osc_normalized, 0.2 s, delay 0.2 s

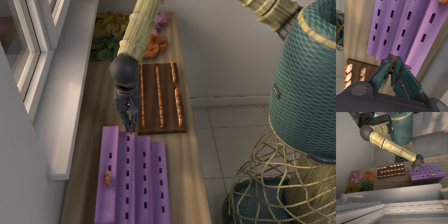R 714 44 181, -1 -1 -100, 100 -3 -1, 7. Camera 669 877 1026, -7 -72 -69, -100 9 1

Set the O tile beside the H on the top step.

[0.137, 0.253, 0.029, 0.000, 0.000, 0.000, 0.99]
